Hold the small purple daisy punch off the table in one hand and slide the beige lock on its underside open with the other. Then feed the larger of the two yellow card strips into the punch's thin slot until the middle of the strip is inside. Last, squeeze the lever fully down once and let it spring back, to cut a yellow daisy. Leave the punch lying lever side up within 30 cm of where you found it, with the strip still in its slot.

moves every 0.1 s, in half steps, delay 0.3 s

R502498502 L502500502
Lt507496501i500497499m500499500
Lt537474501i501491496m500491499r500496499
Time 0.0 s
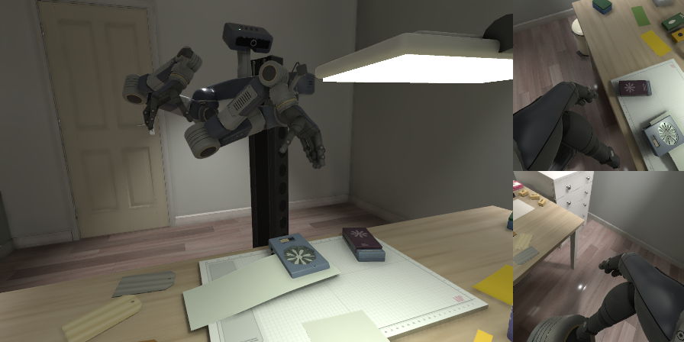C512 R434501449525593473411511455096t515488623i521606624m504606625r487607622l472604602e381469516 L529525412480584450412462472096t515512623i521394624m504394625r487393622l472396602e456517455

R500500502 L500498502t558443487i503475486m500478495r499487495l497496497
Lt552417467i505469479m500461482r497472485l494491493
Lt512410453i505469475m500464479r495469480l490484486
Lt487436463m501480487l491484485
Li501494493m501491492r498488489l493487486
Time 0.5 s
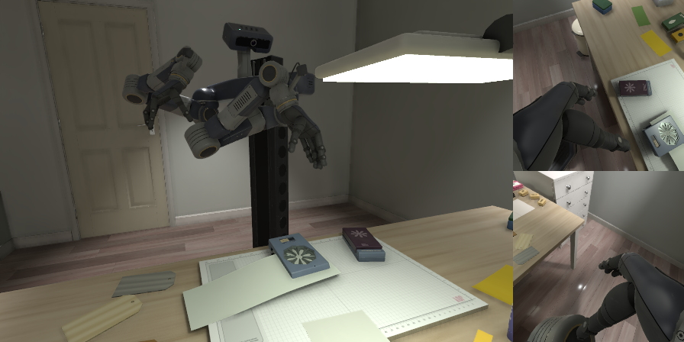C512 R433501449525593473411511455096t515488623i521606624m504606625r487607622l472604602e381469516 L529525412480584450412462472083t563477620i523379617m504379623r487385619l471395602e456517455

Lt487489495m500496496l497494493
Lt492495498i500499499l498496495
L506504497502502498500i500499499m500498498r500499499l499498497e500494500
L513510487504504496500t496498499i500499499e496482500
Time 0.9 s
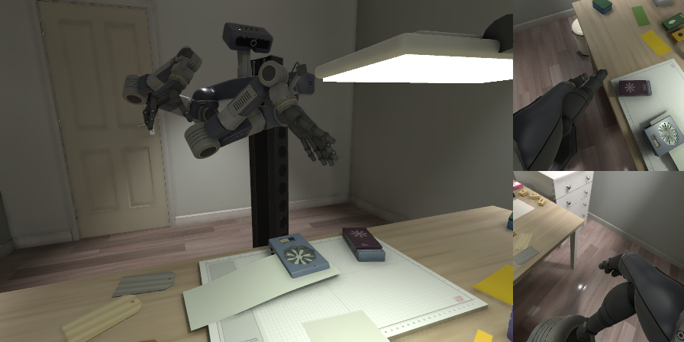C512 R433501449525593473411511455096t515488623i521606624m504606625r487607622l472604602e381469516 L528525412480584450412462472032t562400577i527358599m505349605r483357599l461380589e456517455

L525520472507506495500t498499499i500499498l499498497e499486488
L536532459511508491500e515504471
L547542446515512487500i500499499l500498497e526520458
L557550435518514484500i500500499l500498497
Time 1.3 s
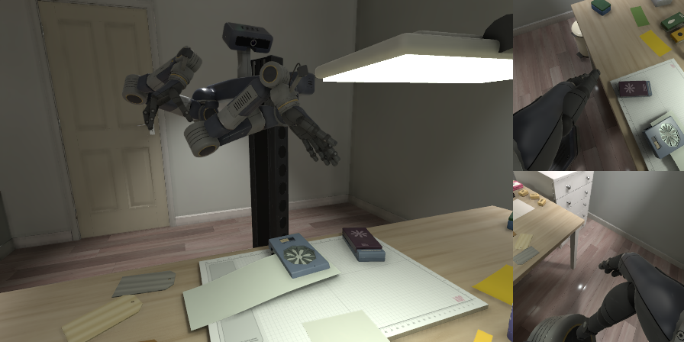C512 R433501449525593473411511455096t515488623i521606624m504606625r487607622l472604602e381469516 L530526411480585452411464473029t556397575i527358599m504347602r483355598l461379588e456515455

L561552432520516484500e549542449
R502498502 L563554432520516484500i500499498
L565554434520516482500
L565554434518516482500
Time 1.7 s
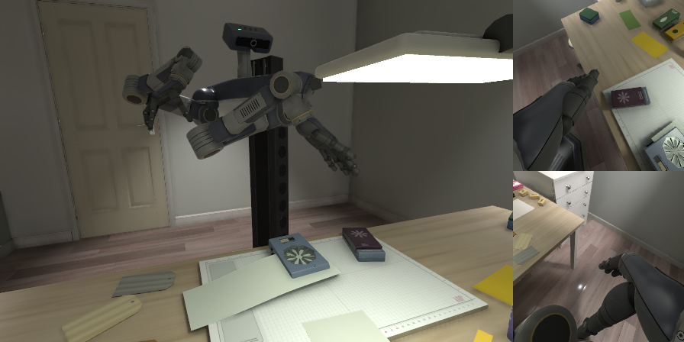C512 R433501449525593473411511455096t515488623i521606624m504606625r487607622l472604602e381469516 L540536400484592463406475477029t555396574i526358599m504347602r483355598l461379588e461518446

L565552434518516484500i500499499
L567552436520516484500
L569552436520516482500e560518466
L569550436518516482500e561514468
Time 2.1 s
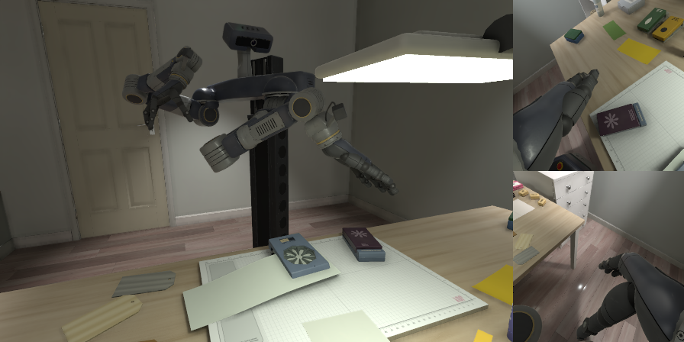C512 R434501449525593473411511455096t515488623i521606624m504606625r487607622l472604602e381469516 L556550383494598482401491488029t555396574i526357597m504347602r483355598l461379588e477527434

L569548436518516482500e567514468
L571548437520518482500e575512469
L566544442518516484500e573506473
L557538451514514485500e569502477
